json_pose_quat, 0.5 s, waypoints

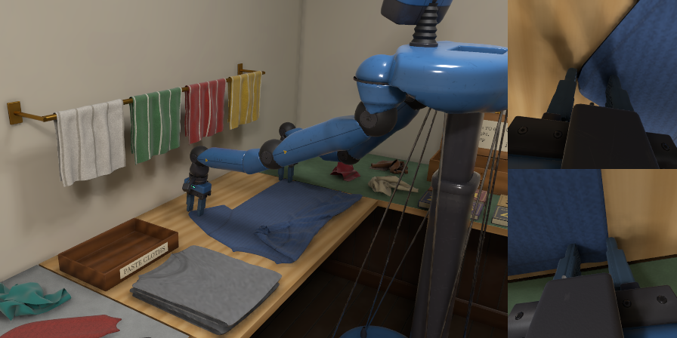R 630 -322 14, 0 0 -100, 100 -1 0, 36. L 741 187 18, 14 -1 -99, -99 0 -14, 40. Base. Camera -316 1478 769, 50 -80 -33, -85 -53 2
{"right": {"position": [0.630, -0.322, 0.014], "rotation": [0.000, 0.711, 0.704, -0.001], "gripper": 0.036}, "left": {"position": [0.741, 0.187, 0.018], "rotation": [0.046, -0.704, 0.707, -0.051], "gripper": 0.040}, "base": [0.000, 0.000, 0.000]}

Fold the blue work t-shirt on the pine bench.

{"right": {"position": [0.630, -0.322, 0.010], "rotation": [0.003, 0.710, 0.704, -0.001], "gripper": 0.020}, "left": {"position": [0.743, 0.186, 0.014], "rotation": [0.047, -0.704, 0.707, -0.053], "gripper": 0.000}}
